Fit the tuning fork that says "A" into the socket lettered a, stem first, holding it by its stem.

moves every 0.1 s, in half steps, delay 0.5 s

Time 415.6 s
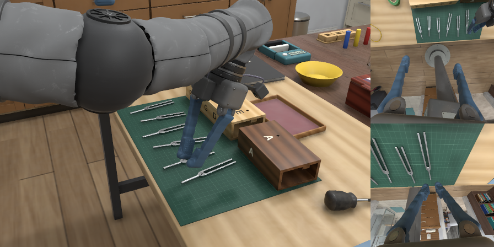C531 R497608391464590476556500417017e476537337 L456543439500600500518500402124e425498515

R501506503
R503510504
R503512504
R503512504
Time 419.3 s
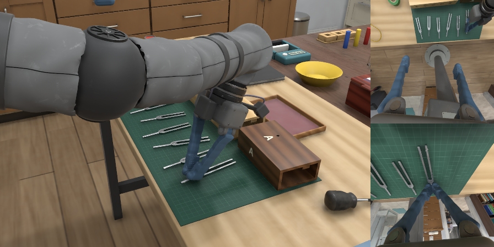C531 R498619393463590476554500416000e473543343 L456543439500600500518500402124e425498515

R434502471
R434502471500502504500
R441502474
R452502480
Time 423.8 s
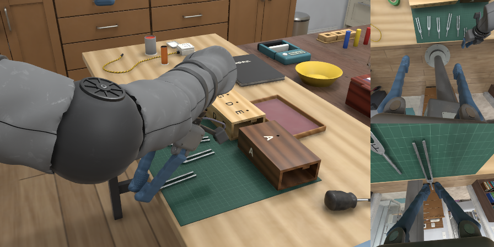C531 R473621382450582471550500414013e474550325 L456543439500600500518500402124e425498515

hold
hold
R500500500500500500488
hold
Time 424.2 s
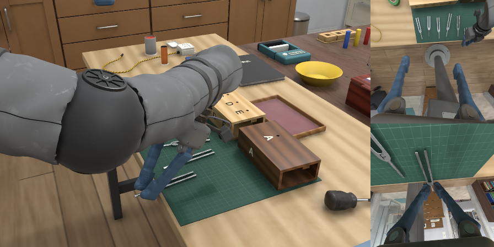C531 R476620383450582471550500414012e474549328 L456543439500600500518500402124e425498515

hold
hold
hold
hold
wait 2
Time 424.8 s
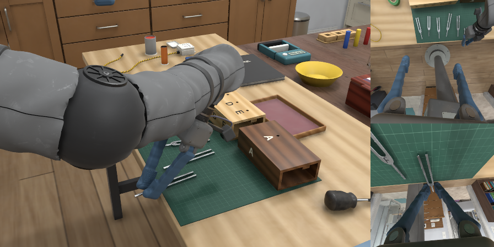C531 R477621384450582471550500414012e474548329 L456543439500600500517500402124e425498515

R500486500
R504470502502500496500
R514450507515494488500
R529436513531486475500
R552428522545480465500
R573428533553476458500e501488420
R594438544558476453500e494504427
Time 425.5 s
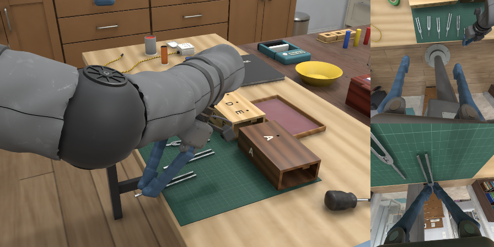C531 R477620384450582471550500414003e474548329 L456543439500600500518500402124e425498515

R609452551561474450500
R621462558561474450500
R628468561562474449500
R632470563564474450500
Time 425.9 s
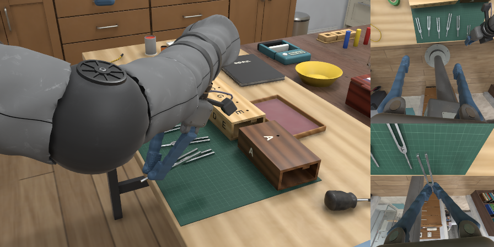C531 R481610386463591481557506418003e476544320 L456543439500600500517500402124e425498515

R633470561565474448500e466570469
R631470560565474448500e462578483
R629468559562474449500e462578499
R622472556560476450500
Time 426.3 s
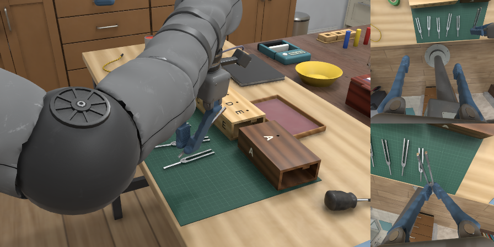C531 R499601394491599512572515432003e474545309 L456543439500600500518500402124e425498515

R610478549555478454500
R580498537542486466500
R553518523527492478500
R528532512514498489500
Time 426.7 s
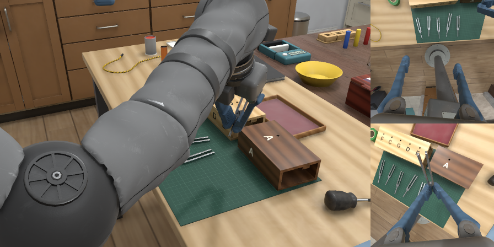C531 R521595405514587548586514451003e470555304 L456543439500600500518500402124e425498515

R511536505
R503526504
hold
hold
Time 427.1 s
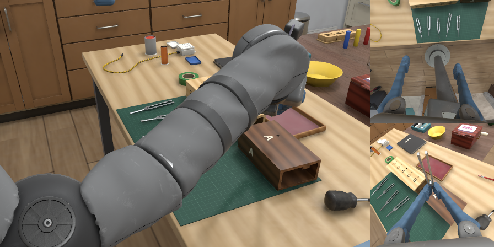C531 R541591414524562575594503467003e465565308 L456543439500600500518500402124e425498515

hold
hold
hold
hold
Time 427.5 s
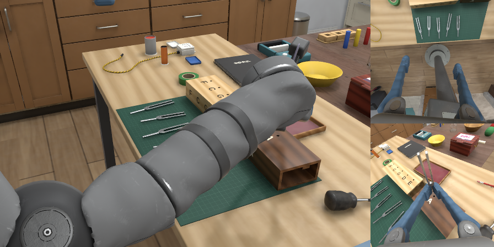C531 R544596415527555579595501468003e463569310 L456543439500600500517500402124e425498515

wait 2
R499506497499500497500
R496514494497500496500
R495520493496500495500
R496520494
R497520496
R499518497
hold
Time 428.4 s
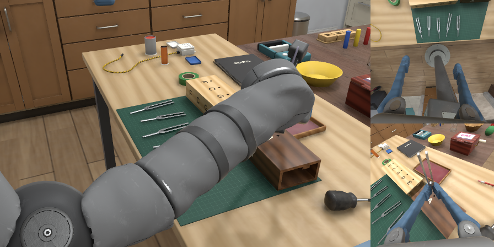C531 R544596415527556579595500468003e463569311 L456543439500600500518500402124e425498515

R500506500
hold
hold
hold
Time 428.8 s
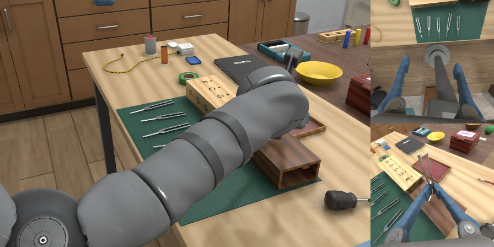C531 R543600414528557578595498468003e462570310 L456543439500600500518500402124e425498515

hold
R500502500
R500506500
R500508500
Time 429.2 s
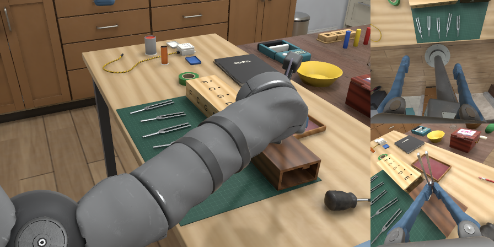C531 R543601414528556578595498468003e462571310 L456543439500600500518500402124e425498515

R500508500
R500508500
R500510500
R500510500
R500510500
R500508500
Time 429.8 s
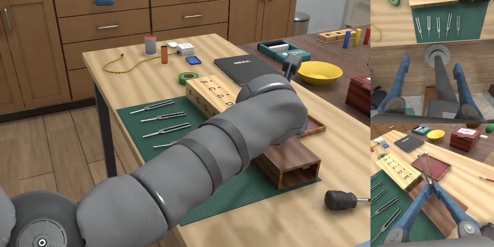C531 R543603414528557578595498468003e461571310 L456543439500600500518500402124e425498515

R500508500
R500508500
R500508500
R500506500
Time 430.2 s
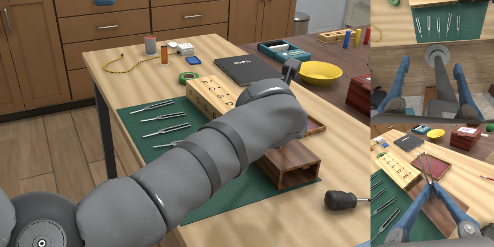C531 R543604414528557578595498468003e461572310 L456543439500600500517500402124e425498515

hold
R500500500
hold
hold
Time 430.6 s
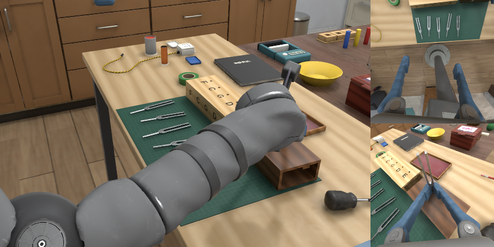C531 R543606414528556578595498468003e461572311 L456543439500600500517500402124e425498515

hold
hold
hold
R500500500500500500510
R500500500500500500508
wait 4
R496500494500500500506
R492498480
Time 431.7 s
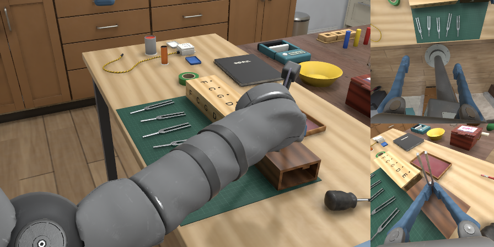C531 R543606414528557578595498468003e461572311 L456543439500600500518500402124e425498515

R487488464498500499519
R484470452
R482450443500498500539
R476432436
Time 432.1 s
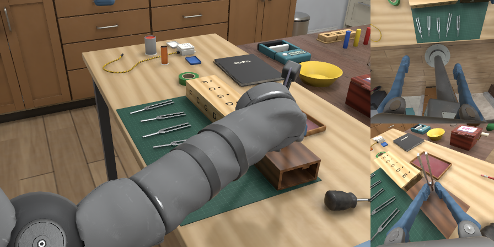C531 R543605414528556578595498468014e461572310 L456543439500600500518500402124e425498515

R478428437500498500509
R481438450
R487458469
hold
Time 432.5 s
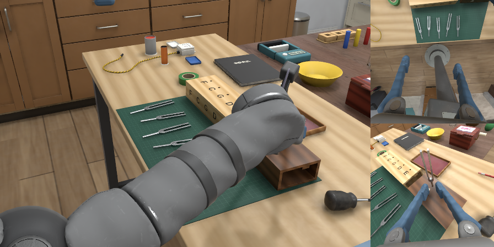C531 R542603409528557577594497467030e460573305 L456543439500600500517500402124e425498515

R498492495
hold
hold
hold
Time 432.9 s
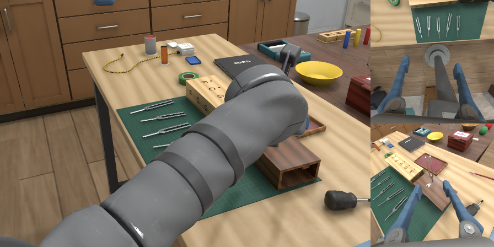C531 R538592399528557577595497468061e458569293 L456543439500600500517500402124e425498515

R500500500
hold
hold
hold
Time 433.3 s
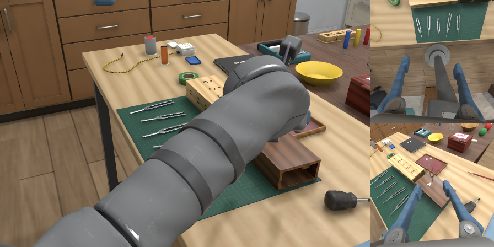C531 R537589397528557577595497468061e458568291 L456543439500600500518500402124e425498515

hold
hold
hold
hold
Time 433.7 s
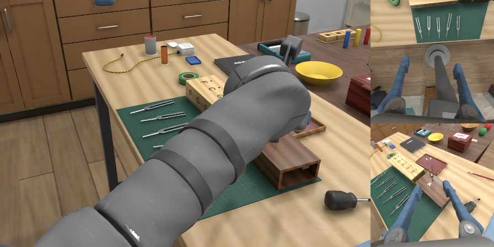C531 R537589397528557578595497468061e458568291 L456543439500600500518500402124e425498515

hold
hold
hold
hold
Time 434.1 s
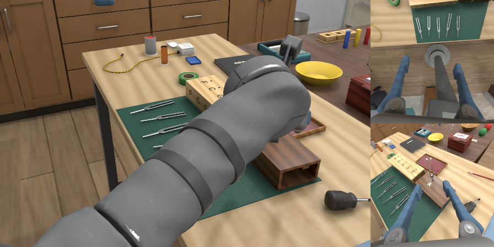C531 R537589397528557578595497468061e458568291 L456543439500600500517500402124e425498515

done
